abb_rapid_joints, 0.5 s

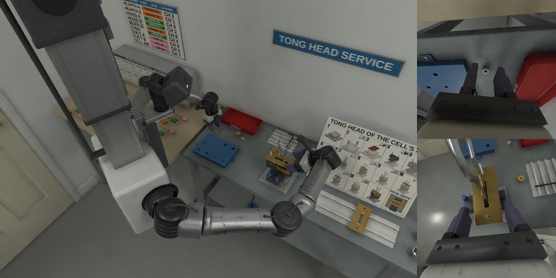R joints 76 31 -74 58 -55 91 -89, 617 -169 152, -34 68 -65, 90 44 0, 68. L joints 69 59 -84 107 -101 78 -31, 488 305 39, 2 -9 -100, 98 20 0, 34. Torso joints 329. Base. Camera -13 -735 1215, 27 62 -74, 87 -48 -8
T_ROB_R: MoveAbsJ [76.1,30.9,-73.7,58.4,-55.1,91.4,-89.1], vmax, fine, tool0;
T_ROB_R: g_MoveTo 67.5;
T_ROB_L: MoveAbsJ [69.3,58.8,-83.6,106.5,-100.8,77.7,-31.1], vmax, fine, tool0;
T_ROB_L: g_MoveTo 33.5;
Set_torso [328.8];
Set_base [0.0,0.0,0.0];

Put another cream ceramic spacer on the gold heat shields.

T_ROB_R: MoveAbsJ [83.0,33.8,-71.0,63.6,-52.6,92.0,-77.5], vmax, fine, tool0;
T_ROB_R: g_MoveTo 33.5;
Set_base [-0.1,0.0,0.0];
